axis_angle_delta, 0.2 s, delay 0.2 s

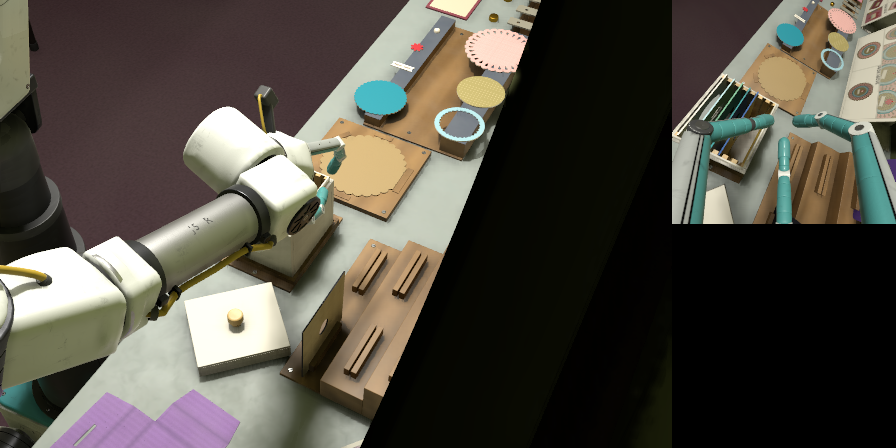R 414 149 171, 3 68 -73, 100 -7 -2, 25, tips 0 -20 200, 16 9 199, -16 9 199. Base. Camera 742 -569 978, -26 61 -75, 91 41 1

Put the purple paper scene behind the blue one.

position: 11.1 -0.9 2.4; rotation: 0.88 -0.39 -0.27 2.0; gripper: 2.5; thumb: 0.0 0.2 0.0; index: 0.0 0.0 0.0; middle: 0.0 0.0 0.0
base: 0.0 0.0 0.0
